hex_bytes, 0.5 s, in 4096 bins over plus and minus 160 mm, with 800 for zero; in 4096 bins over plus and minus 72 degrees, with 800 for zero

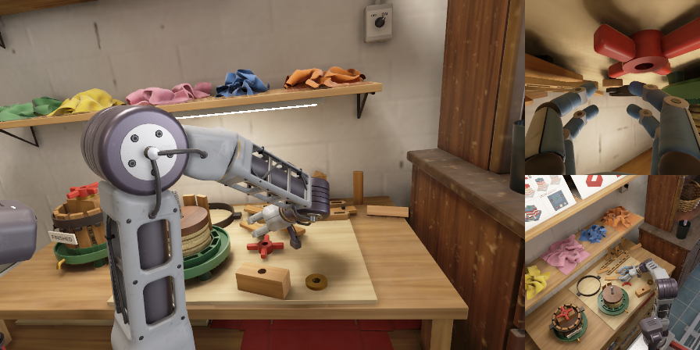R -37 393 776, -45 54 71, -84 -1 -54, 43, tips 19 -29 146, 18 30 146, -18 29 147, -18 -29 146. Base. Camera 458, -3 31 95, 99 11 0

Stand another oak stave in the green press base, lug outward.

7E081288D80C808805A83800800800800800800800800800800800800800800800
